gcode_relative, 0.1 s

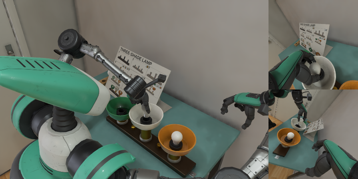R 540 -331 274, 2 14 -99, 18 97 14, 70, tips 15 5 124, 23 90 125, 6 89 125, -10 40 66, -21 39 60. L 416 -9 219, 26 -16 -95, -50 -87 1, 38, tips 15 -18 125, 24 -71 125, 6 -70 125, -10 -42 56, -22 -41 51. Base. Camera -137 -504 823, 57 59 -57, 71 -70 -1

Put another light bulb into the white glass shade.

T1 G91 G1 X0.0 Y0.0 Z0.0 A0.0 B0.0 C0.0 S69.8
T2 G91 G1 X0.2 Y0.0 Z-5.3 A-0.4 B0.6 C0.0 S23.4
